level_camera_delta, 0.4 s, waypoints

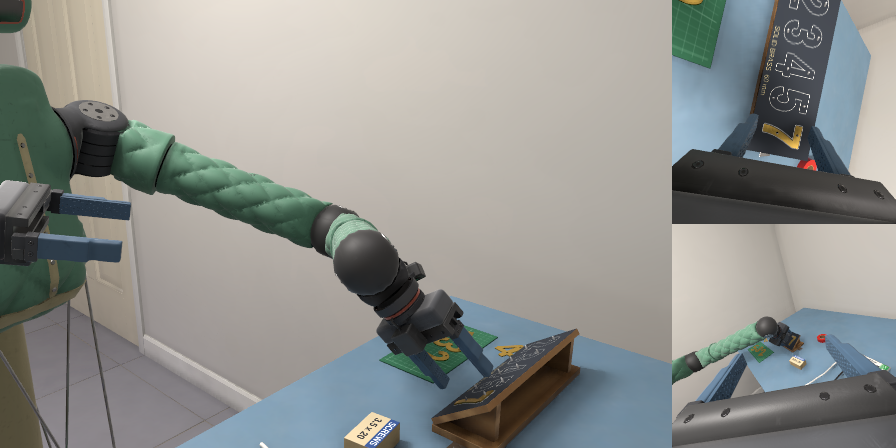R -236 195 631, 95 19 24, 23 7 -97, 110. L 172 450 770, 64 76 -7, 61 -56 -56, 70. Camera 1349, 0 29 96, 100 1 0

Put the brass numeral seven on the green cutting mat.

R500500500500500500500 L500501497499500499500
